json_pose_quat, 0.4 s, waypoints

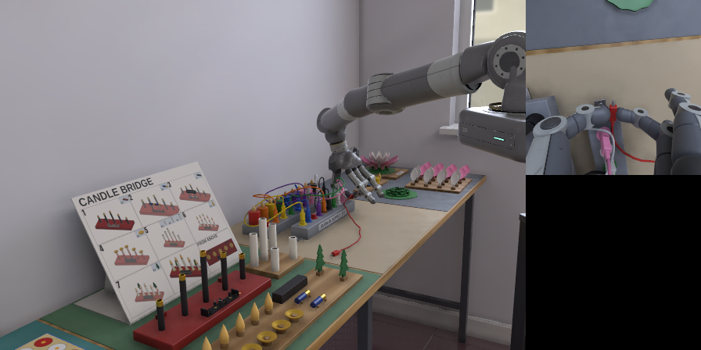R 187 -699 45, -26 7 -96, -55 81 20, 7, tips 0 -17 157, 30 94 177, 0 14 159, -30 102 174. Base. Camera 801 1037 570, -16 -96 -23, -98 18 -4
{"arm": {"position": [0.187, -0.699, 0.045], "rotation": [0.113, 0.301, -0.944, -0.072], "gripper": 0.007, "thumb": [0.000, -0.017, 0.157], "index": [0.030, 0.094, 0.177], "middle": [0.000, 0.014, 0.159], "ring": [-0.030, 0.102, 0.174]}, "base": [0.000, 0.000, 0.000]}

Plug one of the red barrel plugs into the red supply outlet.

{"arm": {"position": [0.188, -0.700, 0.039], "rotation": [0.128, 0.304, -0.942, -0.067], "gripper": 0.000, "thumb": [0.000, -0.013, 0.156], "middle": [0.000, 0.007, 0.156], "ring": [-0.030, 0.108, 0.170]}}
